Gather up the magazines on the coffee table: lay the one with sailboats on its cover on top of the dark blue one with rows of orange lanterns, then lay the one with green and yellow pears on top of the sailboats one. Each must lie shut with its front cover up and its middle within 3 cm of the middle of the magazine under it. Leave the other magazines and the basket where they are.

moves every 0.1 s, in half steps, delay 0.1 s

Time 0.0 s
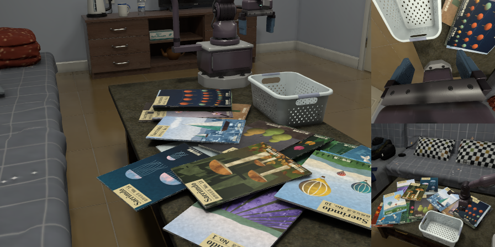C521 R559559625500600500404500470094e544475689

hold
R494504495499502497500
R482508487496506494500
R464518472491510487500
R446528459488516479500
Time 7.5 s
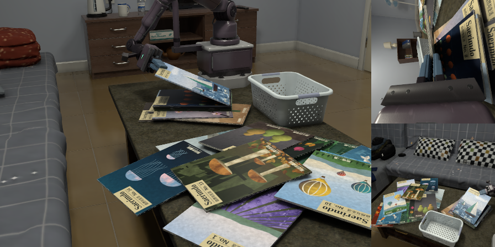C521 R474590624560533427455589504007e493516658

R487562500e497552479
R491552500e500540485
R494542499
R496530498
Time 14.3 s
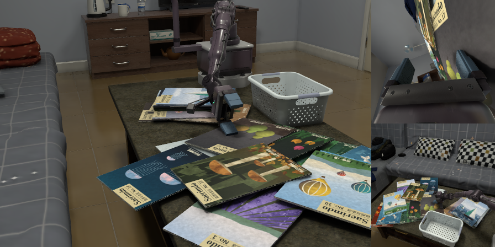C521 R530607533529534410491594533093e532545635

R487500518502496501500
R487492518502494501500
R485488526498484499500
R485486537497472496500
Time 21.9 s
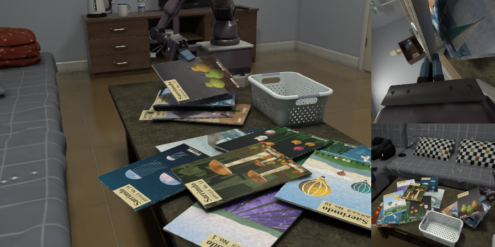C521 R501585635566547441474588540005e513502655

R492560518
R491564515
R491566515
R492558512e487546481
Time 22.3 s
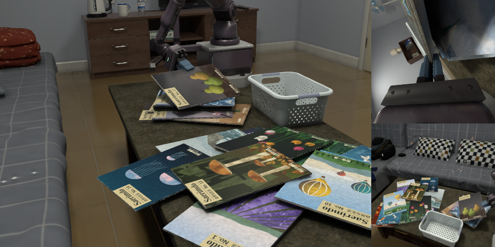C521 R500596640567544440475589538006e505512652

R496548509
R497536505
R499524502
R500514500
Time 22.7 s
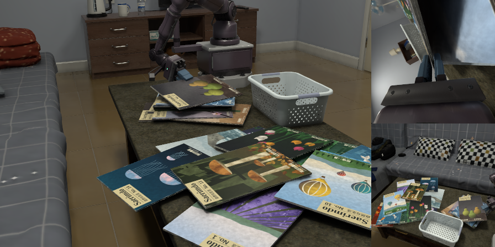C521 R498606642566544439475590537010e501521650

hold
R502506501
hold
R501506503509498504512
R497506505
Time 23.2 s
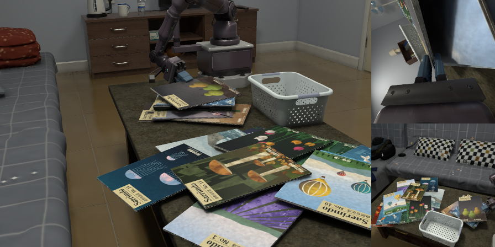C521 R498607642566544439475589537011e500522650

R495504511510500502500
R490500517
R485498522
R483492523
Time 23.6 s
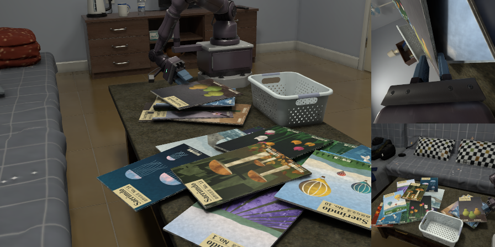C521 R497607644566547441474588541023e500522650

R485484522
R491478515
R496478509
R498486504
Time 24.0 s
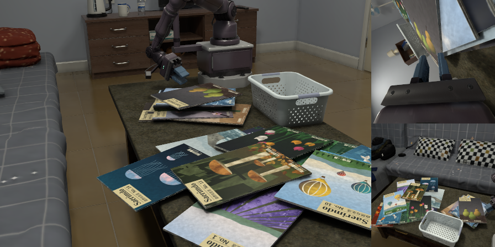C521 R494604648566547441474587541023e498520652

hold
hold
hold
R500488500500500500540
R498474499500500500540
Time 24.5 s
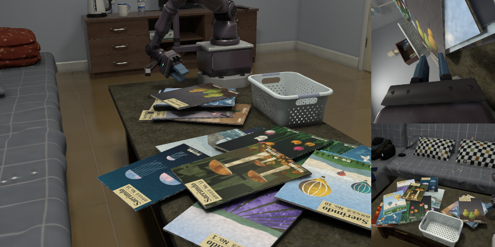C521 R494602649566547441474587541023e499518653

R498458499500500500540
R500444500500500500540e527456508
R500436500500500500528
R500436500
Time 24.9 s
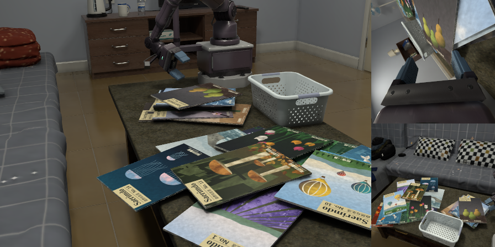C521 R494594649566548441474587541087e502511655

R500452500
R501470498
R500484500
hold
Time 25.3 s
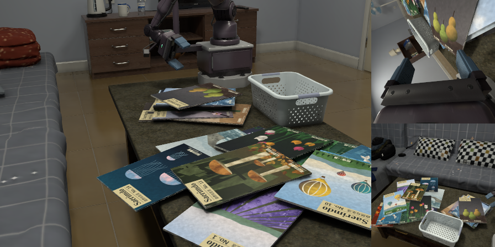C521 R494583649565548441474587542094e507502658

hold
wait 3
R500502500
hold
hold
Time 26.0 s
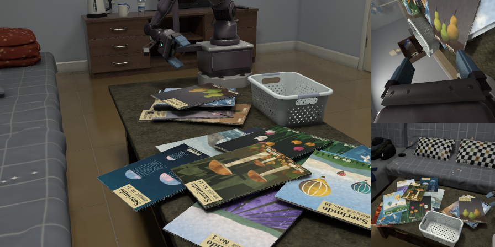C521 R494582649566548441474587541094e507502658

hold
hold
hold
hold
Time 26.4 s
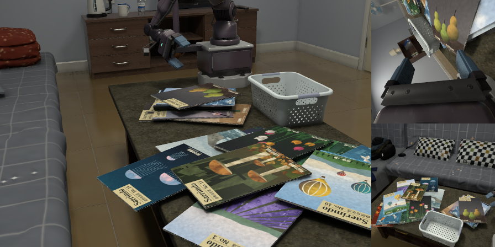C521 R494583649566548441474587541094e507502658

hold
hold
hold
hold
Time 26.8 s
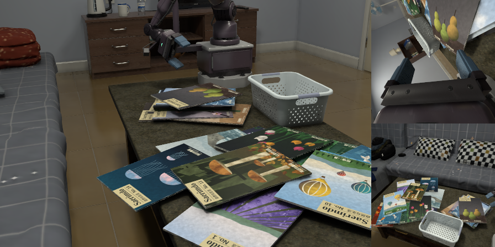C521 R494583649566548441474587541094e507502658

done
